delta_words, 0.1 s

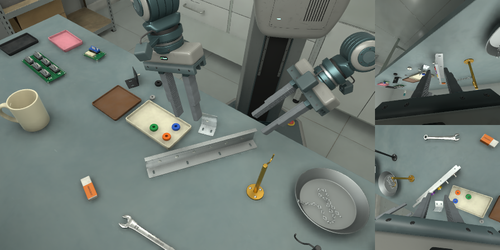R 0 481 449, 22 95 -20, -82 29 49, 42. L 188 531 464, -69 71 -14, 31 12 -94, 43. Camera 617, 0 76 65, 100 0 0

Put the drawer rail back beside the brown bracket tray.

R right 7 down 14 near 8 tipaway 7 cw 11 tipright 2 L right 16 up 51 away 6 tipaway 0
